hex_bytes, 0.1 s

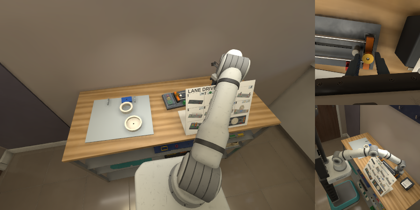R 431 687 723, 0 100 0, 89 0 46, 33. Base. Head -9 52. Camera 763, 0 78 62, 100 0 0

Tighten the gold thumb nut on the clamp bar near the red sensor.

7FD7FD7FC7FF7FF56AB44800800800800800
